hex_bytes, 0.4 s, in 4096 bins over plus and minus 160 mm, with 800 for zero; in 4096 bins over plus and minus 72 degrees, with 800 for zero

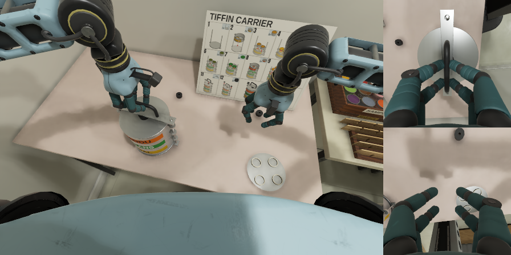R 199 414 246, 0 100 0, 93 0 -36, 29, tips 19 -22 131, 19 22 131, -19 22 131, -19 -22 131. L -144 352 253, 1 100 2, -33 2 -95, 3, tips 19 9 130, 19 -10 131, -19 -10 130, -19 9 130. Base. Head 0 63. Camera 575, 0 89 45, 100 0 0

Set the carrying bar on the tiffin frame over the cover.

800800800800800800BE280080080080080080080080080080080080080580480C800800800E7080092587C8006378F68006598E98009A08DE800800800800800
